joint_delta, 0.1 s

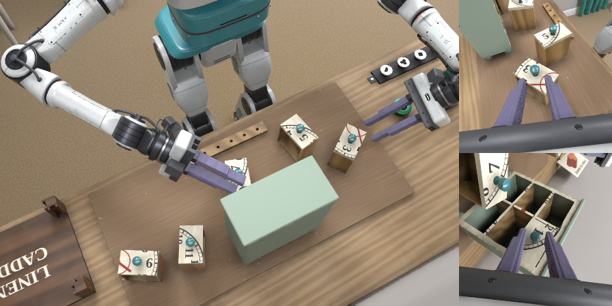R joints 50 72 -58 110 -79 20 -132, 573 -209 211, 68 65 -35, 5 43 90, 35. L joints 71 28 -46 41 -79 102 -89, 577 179 155, -16 -72 -67, -98 21 1, 35. Torso joints 355. Base. Camera 888 -368 1147, -38 18 -91, 44 90 -1

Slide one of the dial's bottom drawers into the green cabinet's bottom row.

R516529508508552570578500 L500500500499500500500500 B500500500
